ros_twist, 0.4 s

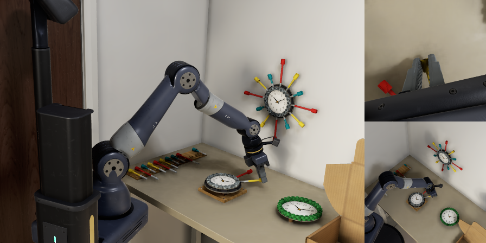R 484 -420 843, 21 -28 -94, -79 -61 1, 13. Camera -1163 -767 1607, 88 37 -31, 40 -92 4

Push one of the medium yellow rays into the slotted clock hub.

twist: {linear: {x: -0.015, y: 0.020, z: 0.001}, angular: {x: 0.00, y: 0.00, z: 0.00}}
gripper: {position: 0.009}
